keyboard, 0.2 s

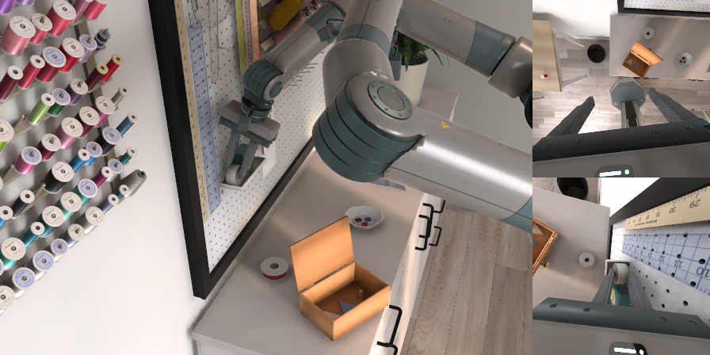R -108 709 1175, -32 94 14, -85 -35 39, 31. L 167 499 913, 0 100 0, 21 0 98, 128. Camera 1059, -2 53 85, 100 5 0

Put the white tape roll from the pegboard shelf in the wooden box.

R> d7 r13 s5 x4
